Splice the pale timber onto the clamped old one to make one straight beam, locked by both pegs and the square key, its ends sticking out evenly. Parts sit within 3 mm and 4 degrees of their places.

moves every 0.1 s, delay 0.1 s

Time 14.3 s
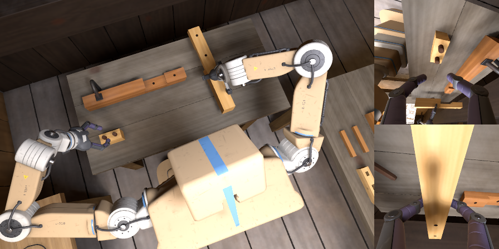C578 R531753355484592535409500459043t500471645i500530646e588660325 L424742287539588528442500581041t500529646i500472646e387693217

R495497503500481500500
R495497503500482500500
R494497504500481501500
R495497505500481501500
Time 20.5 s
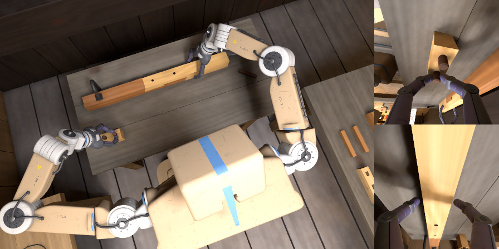C578 R509768368464592486534499406070t500457645i500543646e573685335 L429761291540588527443500582010t500514645i500487646e386697220

L502498500t500472484i500540473
hold
Lt500473485
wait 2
R503485498 L501485499
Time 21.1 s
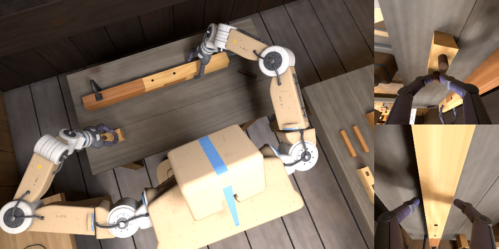C578 R509768368464592486534499406070t500457645i500543646e573685335 L429761291540588527443500582009t500513645i500487646e386697220

R507473498501502500500 L501471499
R523476496500506501500 L502461499
R541485495500510502500 L504457502
R552495494500513502500e561498502 L515467514500499500500
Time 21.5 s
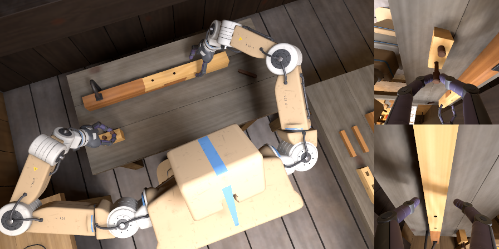C578 R513760368463592489530500405070t500457645i500543646e580679334 L428750291539588528443500582009t500513645i500487646e387694220

R555502494499514502500e561505498 L526481527500498500500
R556505494499514503500e561506492 L531490535500497500500
R555505494500513503500e558511488 L533496536500496499500
R556505493500514502500e556516484 L535498537501495499500
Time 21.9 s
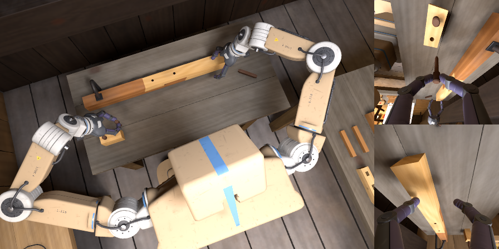C578 R536760366457590497509501400070t500457645i500543646e608679333 L437741301539588528440500580009t500513645i500487646e389688232

R556505493499514502500 L535498537501495499500
R554505494499513502500 L534498537501496500500
R553505494500513502500e545521472 L534499537501496500500
R554504494500514502500 L533499537501495499500
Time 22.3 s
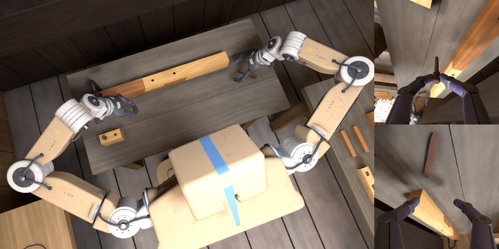C578 R560763364454589507488501401070t500457645i500543646e633686323 L452740318537588531436501576009t500513645i500487646e397684251

R553504493499514502500 L533499537501495499500e530494536
R543504494499511502500 L533498537502495500500
R531503496500508501500 L533498538502495500500
R515500498500504500500 L532499537501496499500
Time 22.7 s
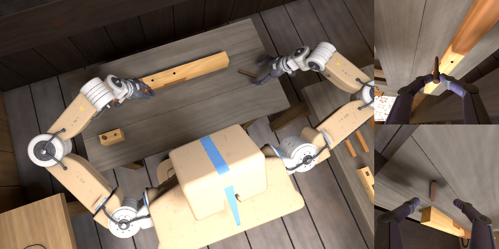C578 R582765362453587516469500405070t500457645i500543646e650696308 L467740335536587533431501572009t500513645i500487646e410682268

R504498498 L532499537501496499500
L531499537502495500500
L530500534502495500500
L523504525
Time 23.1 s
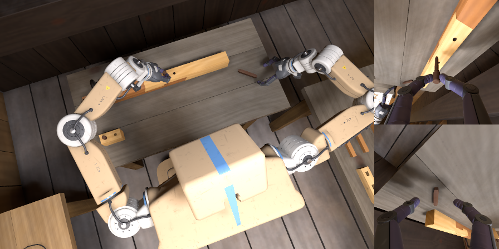C578 R586766361453587517466500406070t500457645i500543646e652698306 L482740352535587535426502568009t500513645i500487646e429681280

L513508515501498500500
L504506507
hold
hold
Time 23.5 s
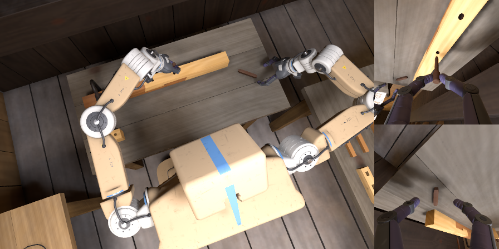C578 R586766361453587517466500406070t500457645i500543646e652698306 L489743360534587537424502565009t500513645i500487646e440683285

hold
R500499499
hold
R499498499 L499499497
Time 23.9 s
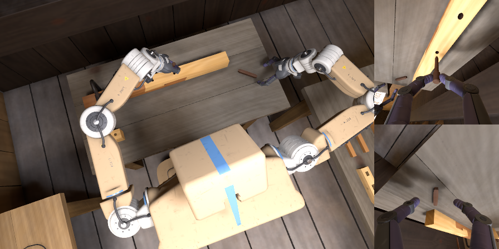C578 R586766361453587517466500406070t500457645i500543646e652698306 L489743360534587537424501565009t500513645i500487646e440683285

R498498499 L498499497
hold
hold
L499499498
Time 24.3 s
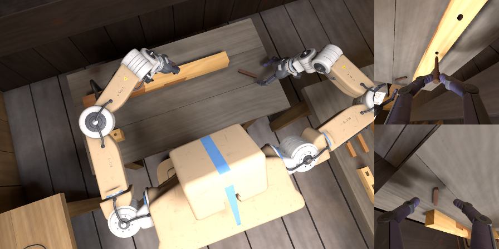C578 R586766362453587517466500406070t500457645i500543646e652698306 L489743360533587537424501565009t500513645i500487646e439683285

hold
Rt500510500i500490500 L499500498
Rt500512500i500488500 L499504498499499500500
Rt500512500i500488500 L499507499
L499510499
Rt500506499i500490498 L499512498
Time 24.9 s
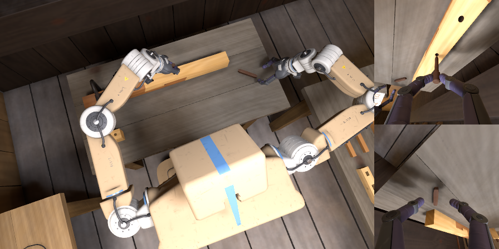C578 R586766362453587517466500406049t500468646i500533646e652698306 L488745360533587537424502564009t500513645i500487646e440684285

Rt500501500i500498500 L499516498
Rt500501500i500497500 L500519498
Rt500513497i500482495 L500522498
Rt500501500i500498500 L499522498
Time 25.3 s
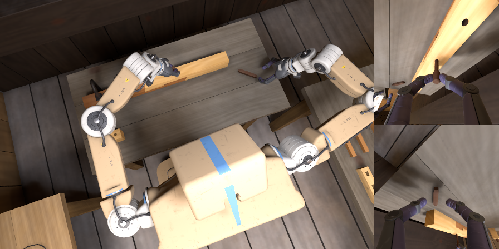C578 R586766362453587517466500406040t500471645i500527646e652698306 L488753360533587537424502564009t500513645i500487646e438688286

Rt500512497i500482495 L499519499
Rt500495502i500508503 L499513498
L500505498
hold
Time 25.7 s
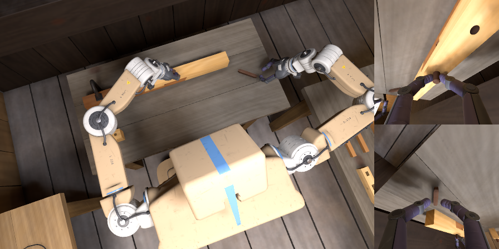C578 R586766362453587517466500406018t500480644i500515643e652698306 L488761360533587537424502565009t500513645i500487646e438694287

L499500498
hold
Lt500483492i500527486
L499499498t500497499i500505498
Lt500502500i500499500
Lt500504500i500497500
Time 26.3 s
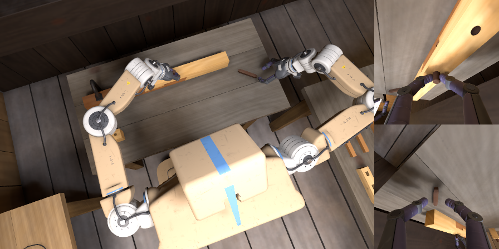C578 R586766362453587517466500406035t500474646i500525647e652698306 L488761360533587537424502564011t500514645i500486646e438694287

L499495497t500508500i500492500
L497483496t500513500i500487500
L491476490t500510501
L480480477i500494501e473486487
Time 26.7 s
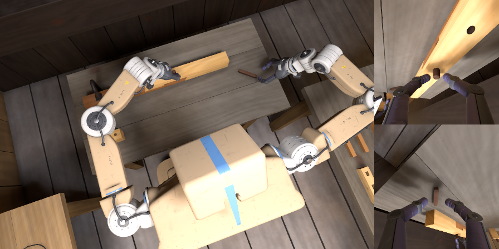C578 R586766362453587517466500406035t500474646i500525647e652698306 L488759360533587537423502564025t500522645i500480646e437692286

L471487468t500501501
L466493464500500500500
L464496462
L465497461
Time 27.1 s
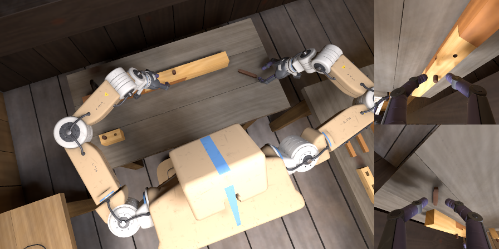C578 R586766361453587517466500406035t500474646i500525647e652698306 L475753346533587538423501564037t500527646i500473647e421688278

L465498461
L465498462499501501500
L465498462
L465497462
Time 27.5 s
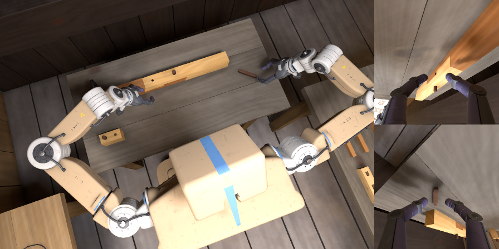C578 R586766361453587517466500406035t500474646i500525647e652698306 L459752330532587538423500564037t500527646i500474647e404689264

L464497462e477500460
L464497461499500500500
L465497462
L465498463
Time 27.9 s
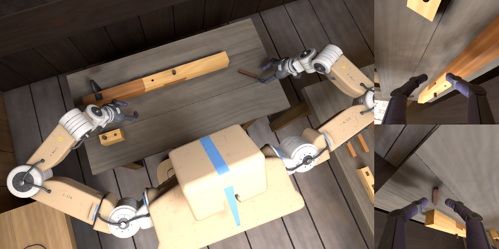C578 R586766361453587517466500406035t500474646i500525647e652698306 L444751313532587538423500564037t500527646i500474647e392690245

L464498462499500501500
L465497462
L465497462499501501500
L465498462
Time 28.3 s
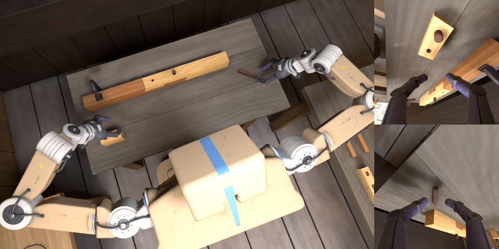C578 R586766361453587517466500406035t500474646i500525647e652698306 L429750297531587538423500564037t500527646i500474647e387694224

L469498466
L476497473
L483498481
L493499491
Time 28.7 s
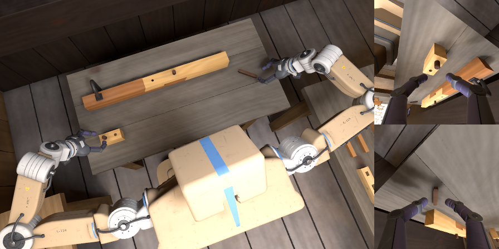C578 R586766361453587517466500406035t500474646i500525647e652698306 L416750284531588537423499564037t500527646i500474647e387698207

hold
hold
hold
L500499499
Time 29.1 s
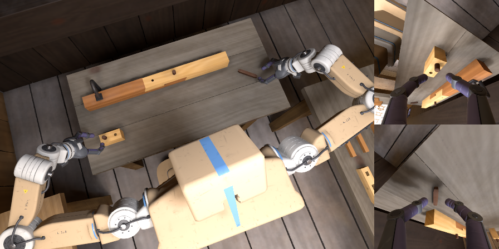C578 R586766361453587517466500406035t500474646i500525647e652698306 L415750283531588537424500565037t500527646i500474647e387698205

hold
L500499500
hold
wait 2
L506511506499500500500t500495500i500506500
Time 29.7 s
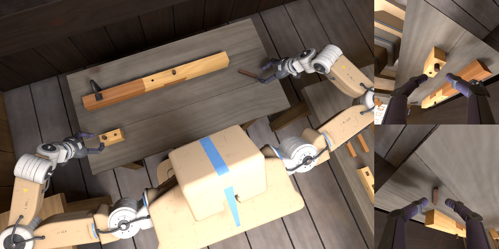C578 R586766361453587517466500406035t500474646i500525647e652698306 L415750283531588537424500565037t500527646i500474647e387698206

L510523512
L508523510t500495500i500506500
L504519504t500495500i500506500
L502511500t500495500i500506500
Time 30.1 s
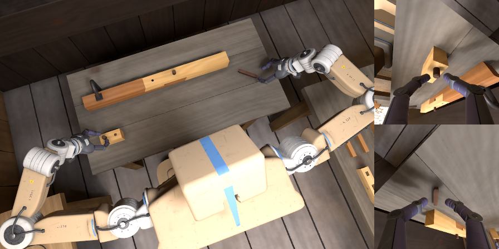C578 R586766362453587517466500406035t500474646i500525647e652698306 L418759287531588535424501565026t500522646i500479647e387699210

Lt500495500i500506500
Lt500495500i500506500
Lt500495500i500506500
Lt500494500
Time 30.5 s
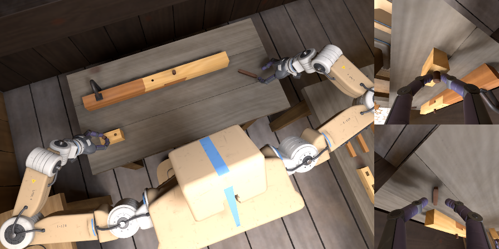C578 R586766361453587517466500406035t500474646i500525647e652698306 L418761287531588536424501565014t500516646i500485647e387700210

Lt500489495i500517492
Lt500480489i500531482
Lt500479488i500534479
L500497499t500482491i500529484
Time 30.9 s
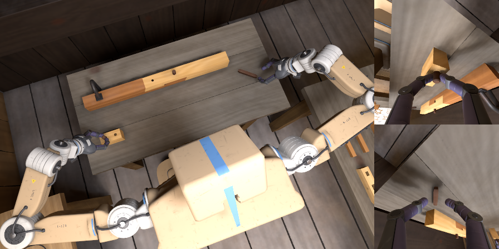C578 R586766361453587517466500406035t500474646i500525647e652698306 L418761287531588536424500565010t500513646i500487647e387700209

L500485499t500479489i500533480
L500472499t500477488i500535478
L501462500e501486507
L503458502i500536478
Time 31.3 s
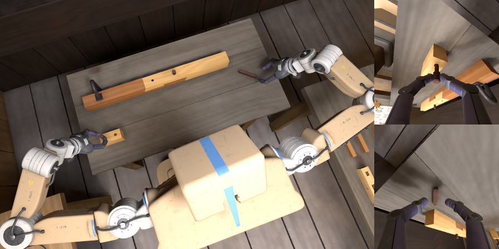C578 R586766361453587517466500406035t500474646i500525647e652698306 L418753287531588536424500564009t500513645i500487647e387699210

L511466514499498500500
R500499499 L521480528499497500500e502478534
L527490536500496500500
L529495538500495500500
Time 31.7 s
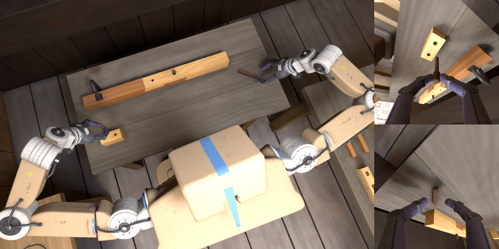C578 R586766361453587517466500406035t500474646i500525647e652697306 L425741296529589536422501562009t500513645i500488647e387690219

L530498539501495500500
L530499539501495500500
L530499540501495500500
L530499541501495499500e521490544
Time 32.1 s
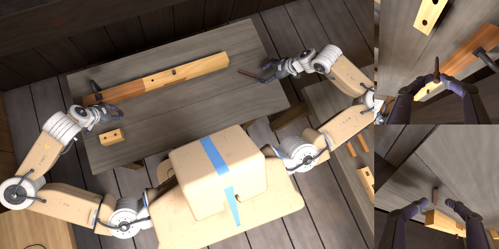C578 R586766361453587517466500406035t500474646i500525647e652697306 L437741313526589538417501556009t500513645i500488647e391684238

L530499540501495499500
L530499540501495500500
L529499539501495500500
L529499539501495500500
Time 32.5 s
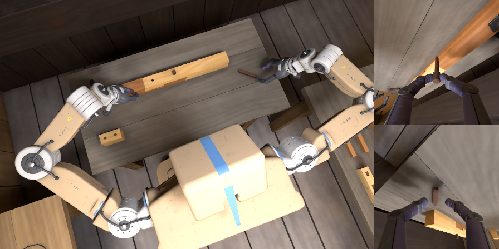C578 R586766362453587517466500406035t500474646i500525647e652698306 L451741332524589539413501550009t500513645i500488647e402680257

L530499540501495500500
L528500538501495500500
L520505528501496500500
L511509516
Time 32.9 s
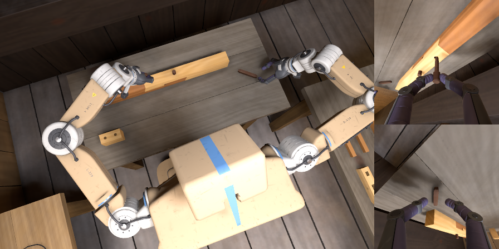C578 R586766362453587517466500406035t500474646i500525647e652698306 L463741349521589540410501544009t500513645i500488647e418679273

L504507507502499500500
hold
hold
hold
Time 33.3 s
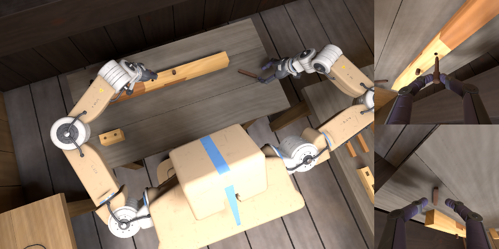C578 R586766361453587517466500406035t500474646i500525647e652698306 L465744352521589542410501543009t500513645i500488647e422681277

L500503498500499498500
L500507497500499497500
L499509497501500498500
L500511498
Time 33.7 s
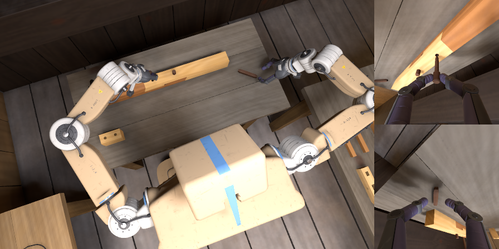C578 R586766362453587517466500406035t500474646i500525647e652698306 L465746352522588542409503542009t500513645i500488647e421682276

L500515498
L500519498
L499521499
L499521499e501509503
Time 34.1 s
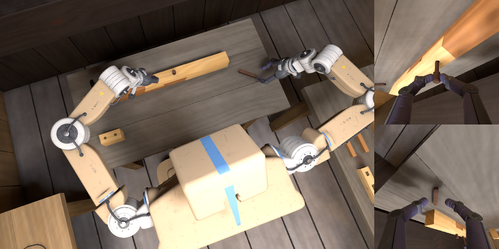C578 R586766362453587517466500406035t500474646i500525647e652698306 L465754352523588542409503542009t500513645i500488647e419687277

L500518499e501510503
L500514498e500509502
L499508498e501507502
Le501502501
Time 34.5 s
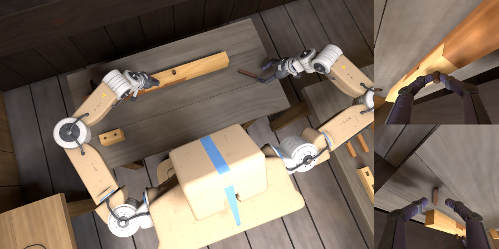C578 R586766362453587517466500406035t500474646i500525647e652698306 L465761352523588542409503542009t500513645i500488647e419691277

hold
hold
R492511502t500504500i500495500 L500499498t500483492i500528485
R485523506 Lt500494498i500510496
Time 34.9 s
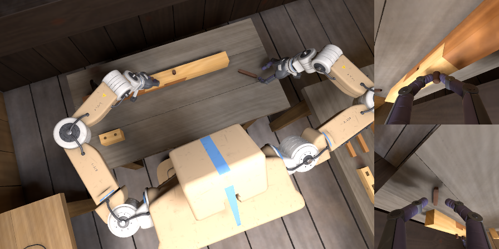C578 R585766362453587517466500406035t500474646i500525647e652697306 L465761352523588543409503542009t500513645i500488647e419691277

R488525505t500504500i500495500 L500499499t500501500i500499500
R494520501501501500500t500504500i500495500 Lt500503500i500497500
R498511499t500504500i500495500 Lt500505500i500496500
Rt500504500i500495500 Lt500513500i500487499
